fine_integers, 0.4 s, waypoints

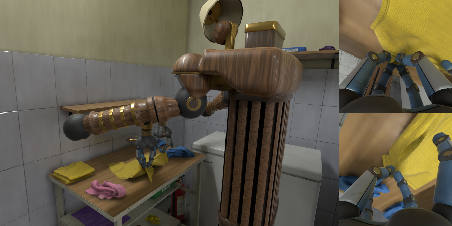R 521 -154 91, 0 -1 -100, 100 0 0, 0, tips 0 -14 181, 116 0 177, 0 6 180, -116 0 177. L 457 79 90, 0 0 -100, 97 -22 0, 5, tips 0 12 178, 16 -2 179, -2 -13 181, -14 -2 178. Base. Camera -290 898 592, 57 -80 -17, -81 -59 3
52070,-15396,9149,22240,22145,-134,0,0,-1384,18110,11591,4,17653,37,572,18002,-11576,17,17697,45675,7898,9021,-24547,-19574,27,529,0,1231,17796,1579,-215,17928,-238,-1258,18063,-1364,-233,17807,0,0,0

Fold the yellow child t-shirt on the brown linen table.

52321,-15416,9835,22273,22177,-84,0,0,-168,17398,11552,9,17671,50,-646,17263,-11597,16,17627,46332,7985,10029,-24587,-19605,-74,0,0,627,17452,368,-7,17253,24,196,17235,-433,-29,17291,13,-9,0
